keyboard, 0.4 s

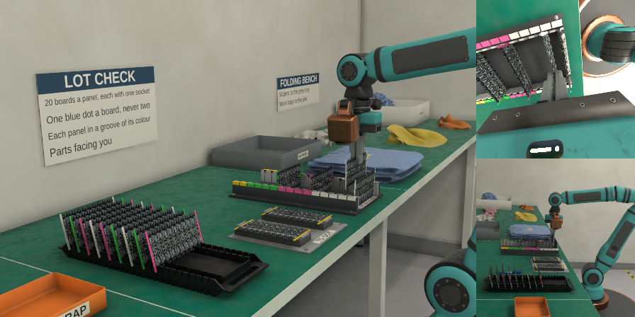R 295 288 1347, 0 100 0, 84 0 -54, 4. Camera 407, -1 20 98, 100 3 0

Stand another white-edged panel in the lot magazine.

> a1 f11 x4
